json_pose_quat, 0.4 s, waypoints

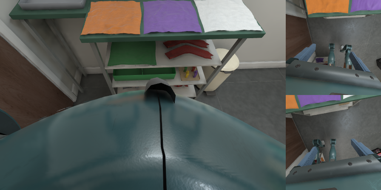R 431 -151 245, 1 -1 -100, 20 -98 1, 110. L 431 138 242, 0 0 -100, -14 -99 0, 110. Base. Head 5 62. Camera 94 6 371, 47 4 -88, 9 -100 0
{"right": {"position": [0.431, -0.151, 0.245], "rotation": [0.004, 0.995, 0.102, 0.004], "gripper": 0.110}, "left": {"position": [0.431, 0.138, 0.242], "rotation": [0.002, -0.997, 0.072, 0.001], "gripper": 0.110}, "base": [0.000, 0.000, 0.000], "head": [0.088, 1.082]}

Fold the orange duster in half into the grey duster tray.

{"right": {"position": [0.433, -0.143, 0.244], "rotation": [0.002, 1.000, 0.016, 0.004]}, "left": {"position": [0.431, 0.143, 0.241], "rotation": [0.002, -1.000, -0.019, 0.001]}}
